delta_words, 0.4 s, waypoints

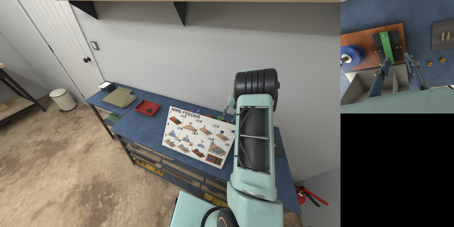R 409 593 541, 0 100 0, 95 0 -32, 48. Base. Camera 1542, 0 71 70, 100 0 0

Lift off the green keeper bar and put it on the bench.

R left 29 down 26 away 33 cw 5 B500500500
